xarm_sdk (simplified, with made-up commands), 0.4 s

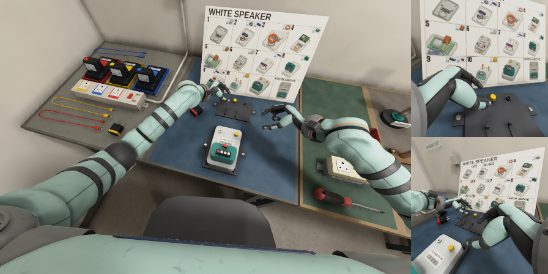R 429 -165 120, 5 78 -62, 100 -6 0, 26, tips 13 13 105, 13 66 106, 5 37 62. L 594 -53 45, 0 -78 -63, -100 1 -1, 17, tips 13 -19 105, 13 -60 105, 5 -37 62. Base. Head 4 54. Camera 134 3 539, 47 4 -88, 7 -100 -1
right.set_servo_cartesian([429.2, -165.3, 119.8, 180.0, -51.6, 86.5])
right.set_gripper_position(274)
right.move_thumb(12.8, 13.0, 104.9)
right.move_index(12.9, 66.5, 105.7)
right.move_middle(5.5, 36.7, 62.3)
left.set_servo_cartesian([594.3, -53.4, 45.2, -179.5, -51.2, -90.8])
left.set_gripper_position(174)
left.move_thumb(12.7, -19.0, 104.7)
left.move_index(13.2, -59.6, 105.2)
left.move_middle(5.3, -36.6, 62.1)
base.move(0.0, 0.0, 0.0)
head.move(4.1, 54.2)

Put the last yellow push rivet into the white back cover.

right.set_servo_cartesian([457.7, -223.5, 152.0, 179.5, -52.0, 68.4])
right.set_gripper_position(347)
right.move_thumb(12.9, 7.9, 104.8)
right.move_index(13.2, 70.3, 105.4)
right.move_middle(5.6, 36.8, 61.8)
left.set_servo_cartesian([594.7, -53.3, 45.3, -179.4, -51.2, -90.7])
left.move_thumb(12.9, -18.8, 104.8)
left.move_index(13.3, -59.5, 105.5)
left.move_middle(5.3, -36.6, 61.6)
base.move(0.2, 0.0, 0.0)
